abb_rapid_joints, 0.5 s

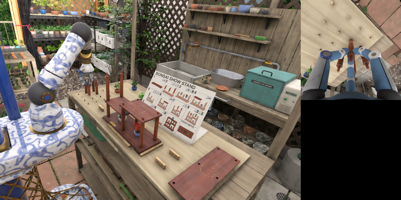R joints -9 39 51 97 -35 61 -27, 402 336 122, 0 0 -100, -13 99 0, 13, tips 0 -14 145, 12 7 145, -13 7 145. Torso joints 581. Base. Camera -54 -847 640, 60 66 -46, 77 -64 8
MoveAbsJ [-9.0,39.4,50.6,96.8,-34.6,60.7,-26.8], vmax, fine, tool0;
g_MoveTo 12.6;
Set_thumb [0.0,-14.0,145.4];
Set_index [12.4,7.4,145.5];
Set_middle [-12.7,7.1,145.2];
Set_torso [580.5];
Set_base [0.0,0.0,0.0];

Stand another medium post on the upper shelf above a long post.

MoveAbsJ [1.9,25.4,58.4,98.9,-23.5,68.6,-34.2], vmax, fine, tool0;
g_MoveTo 0.4;
Set_thumb [0.0,0.0,138.3];
Set_index [-5.6,-3.6,133.5];
Set_middle [5.2,-2.9,134.2];
Set_base [0.0,-0.1,0.0];
